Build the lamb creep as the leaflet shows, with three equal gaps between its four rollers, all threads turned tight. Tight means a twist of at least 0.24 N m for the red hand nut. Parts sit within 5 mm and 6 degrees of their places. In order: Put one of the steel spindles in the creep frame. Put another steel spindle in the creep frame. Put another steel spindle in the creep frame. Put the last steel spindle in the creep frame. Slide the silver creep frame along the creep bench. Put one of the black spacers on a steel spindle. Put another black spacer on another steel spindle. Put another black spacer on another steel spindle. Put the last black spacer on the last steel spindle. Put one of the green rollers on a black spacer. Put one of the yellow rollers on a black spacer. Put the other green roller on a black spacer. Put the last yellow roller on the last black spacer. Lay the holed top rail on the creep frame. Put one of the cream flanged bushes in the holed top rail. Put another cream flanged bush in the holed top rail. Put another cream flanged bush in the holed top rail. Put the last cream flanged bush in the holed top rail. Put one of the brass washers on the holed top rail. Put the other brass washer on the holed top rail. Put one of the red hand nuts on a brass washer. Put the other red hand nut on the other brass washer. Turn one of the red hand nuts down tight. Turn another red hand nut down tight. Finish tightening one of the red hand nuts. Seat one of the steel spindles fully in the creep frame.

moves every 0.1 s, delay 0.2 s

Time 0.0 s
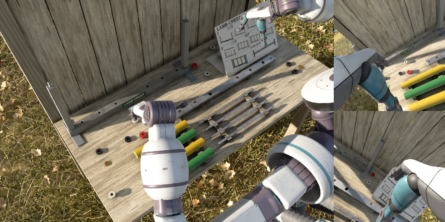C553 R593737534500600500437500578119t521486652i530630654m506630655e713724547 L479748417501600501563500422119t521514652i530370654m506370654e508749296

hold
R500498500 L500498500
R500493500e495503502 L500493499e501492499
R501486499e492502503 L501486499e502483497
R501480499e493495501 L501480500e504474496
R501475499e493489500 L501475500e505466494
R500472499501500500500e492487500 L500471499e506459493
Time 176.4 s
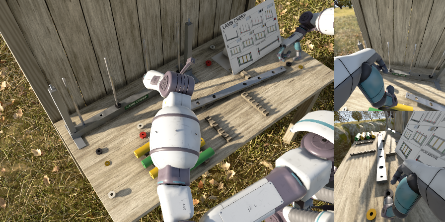C553 R671829581505582443400500491026t524526633i525590635m508554593e741731534 L494723445521588542590500455025t524473633i525410635m509446592e508707298

R501505498
R500502500
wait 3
R500501500
R500502500
R500503500
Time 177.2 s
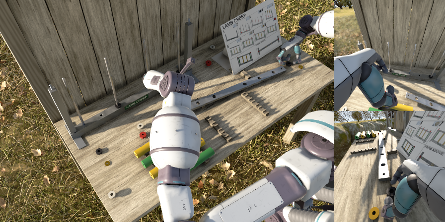C553 R671831579505582443400500491026t524526633i525590635m508554593e741732534 L494723445521588542590500455025t524473633i525410635m509446592e508707298

R500503500
R500503500
R500500500
hold
hold
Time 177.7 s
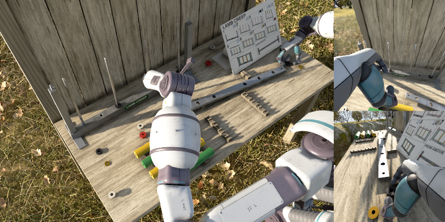C553 R671832579505582443400500491026t524526633i525590635m508554593e741733534 L494723445521588542590500455025t524473633i525410635m509446592e508707298

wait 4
Rt500504500i500496500
Rt500505500
Ri501496500
Rt500503500i501496500
Ri501496500
Rt500502500i500496500
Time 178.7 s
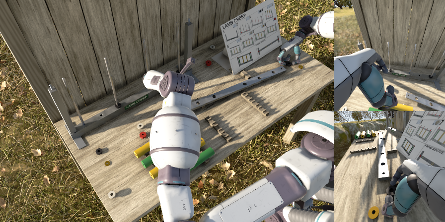C553 R671832579505582443400500491019t524531633i526586635m508554593e741733534 L494723445521588542590500455025t524473633i525410635m509446592e508707298

Rt500502500i500496500
Rt500503500i500496500
Rt500499500i500500501
Rt500501499i500499499m500500499
Rt500503498i501497498m501499496
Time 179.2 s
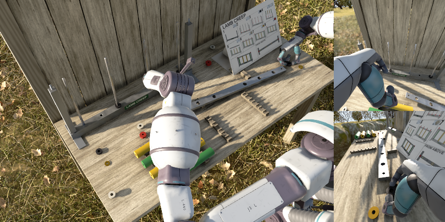C553 R671832579505582443400500491015t525532633i526582635m508554592e741733534 L494723445521588542590500455025t524473633i525410635m509446592e508707298

R500500500t500505498i501496498
R499491500t500505499i501495499m500500496
R499478500i501494499m500500496
R497460499500503500500t500505499m500500496
R494446496501507500500t500506498i500494498m500500496
R490439493501513499500t500507498m500500496e539468483
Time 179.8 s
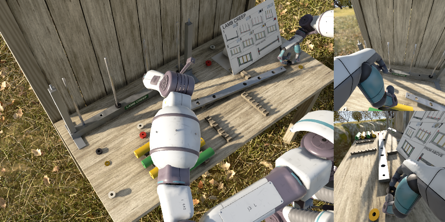C553 R670824579505582443400500492013t524534633i526580635m509554586e745729533 L494723445521588542590500455025t524473633i525410635m509446592e508707298

R486439491501517499500i501494498m500500496e540469480
R482440490501520500500m500500496e540474476
R481441489501521500500e539477474
R481440489501522500500m500501498
R481442488501523499500
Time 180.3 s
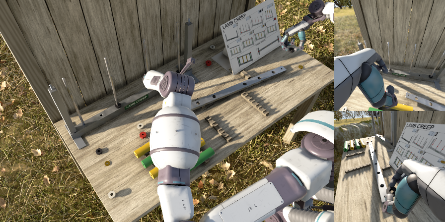C553 R662792575490584446402502522012t524534633i526580635m509554580e765714522 L494723445521588542590500455025t524473633i525410635m509446592e508707298

R480440489502523499500
R480440488502522500500
R480441488502522500500
R480442488501522499500
R479441488501522499500
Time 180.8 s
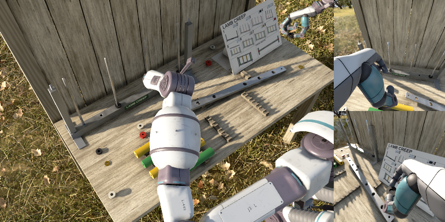C553 R651762569471586457419502558013t524534633i526580635m509555579e779708510 L494723445521588542590500455025t524473633i525410635m509446592e508707298

R479441488501522500500
R479441488501522500500
R479442487501522499500
R478443487502523499500
R478446488502523499500
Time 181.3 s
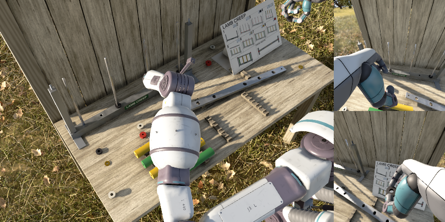C553 R640731563459587473448501585013t524534633i526580635m509555579e781706508 L494723445521588542590500455025t524473633i525410635m509446592e508707298

R481469490501519499500
R486499493501514499500e488495512
R493519496500507499500
R498520498
R501514500
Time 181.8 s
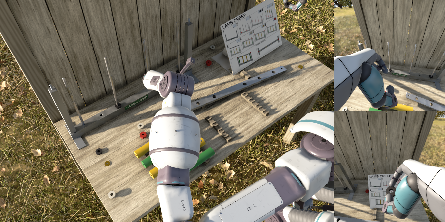C553 R632720559454588489474499597013t524534633i526580635m509555579e774703515 L494723445521588542590500455025t524473633i525410635m509446592e508706297

R500505500500500500500
hold
hold
hold
B500501500
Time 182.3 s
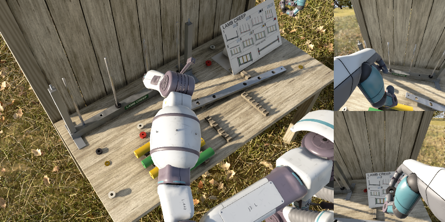C553 R632723559454588488475500597013t524534633i526580635m509555579e775704514 L494723445521588542590500455025t524473633i525410635m509446592e508706297

B500503500
B500505500
Rt502506498m500501499 B500508499
B500511499
B500514499
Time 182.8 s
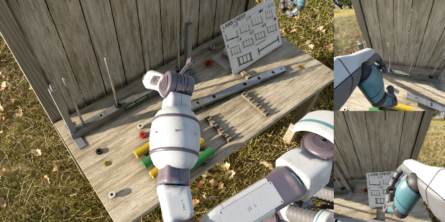C553 R631724558454588488475500597013t524534633i526580635m509555579e773704513 L493723444521588542590500455025t524473633i525410635m509446592e507706296

B500516499
B500519498
B500521498
B500524498
B500526498
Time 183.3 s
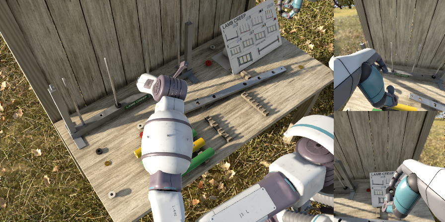C553 R626724553454588489475500597013t526534633i526580635m509556578e767704507 L487723440521588542589500455025t524473633i525410635m509446592e500706292

B501528498
B501529498
B500531498
B500533497
B500535497
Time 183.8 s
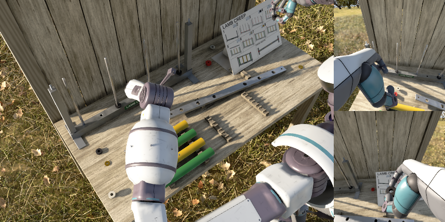C553 R616724545454588489476500597013t526534633i526580635m509556578e757704497 L476723432521588542589500454025t524473633i525410635m509446592e488706284

B500537497
B500538498
B501539497
B501540497
B500541497
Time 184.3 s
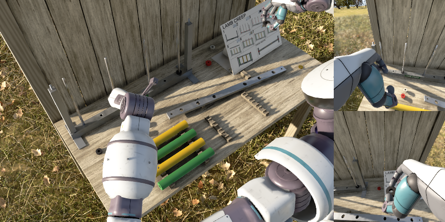C553 R603723533454588489477500597013t526534633i526580635m509556578e743704484 L462723422522588542589500454025t524473633i525410635m509446592e472706274

B500541497
B500541497
B501542497
B501542497
B501542496
